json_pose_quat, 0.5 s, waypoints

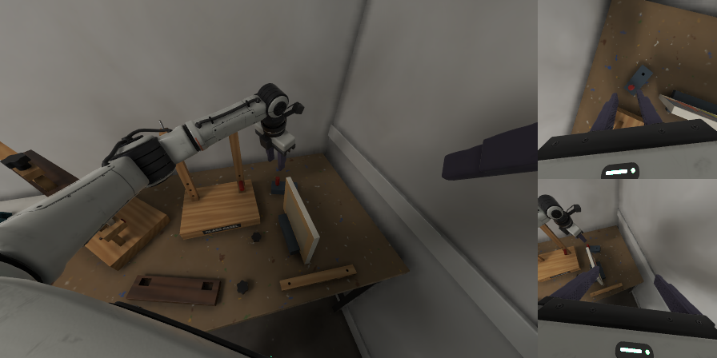R 314 -179 1242, 64 0 -76, 0 -100 0, 128. L 640 136 930, 29 1 -96, -51 -84 -16, 44. Base. Head 16 45. Camera 148 22 1348, 68 19 -71, 28 -96 0
{"right": {"position": [0.314, -0.179, 1.242], "rotation": [0.000, 0.939, -0.001, 0.343], "gripper": 0.128}, "left": {"position": [0.640, 0.136, 0.930], "rotation": [0.044, -0.950, 0.276, -0.137], "gripper": 0.044}, "base": [0.000, 0.000, 0.000], "head": [0.279, 0.786]}

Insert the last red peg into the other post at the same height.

{"left": {"position": [0.653, 0.133, 0.888], "rotation": [-0.022, -0.980, 0.133, -0.145]}}
